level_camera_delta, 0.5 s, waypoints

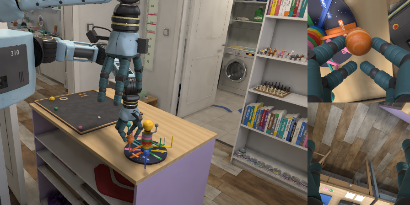R -58 182 554, 0 100 0, 30 0 96, 112, tips 19 -66 131, 19 66 131, -19 66 131, -19 -66 131. L -62 507 931, 0 100 1, -85 0 -53, 30, tips 18 23 131, 19 -23 131, -19 -10 127, -19 10 127. Base. Camera 1400, 3 35 94, 100 -9 0

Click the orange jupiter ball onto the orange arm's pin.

R500500500 L500498500500500500515t500509500i500492500m500485503r500515503 B500500500
